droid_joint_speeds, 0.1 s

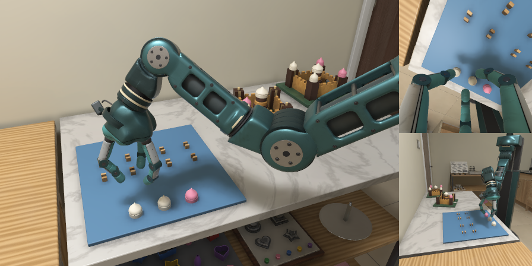R joints -4 42 83 25 -93 146, 617 88 94, 0 -1 -100, -68 -73 1, 46, tips 0 -31 152, 27 16 153, -27 16 153. Torso joints 550. Base. Camera 283 528 514, 34 -78 -52, -92 -40 0

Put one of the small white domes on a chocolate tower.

[-0.15, -0.10, -0.07, 0.00, 0.13, -0.13, 0.69, 0.000, 0.000, 0.000, 0.000, 0.000, 0.000, 0.000, 0.000, 0.000, 0.000, 0.000, 0.000, 0.00]
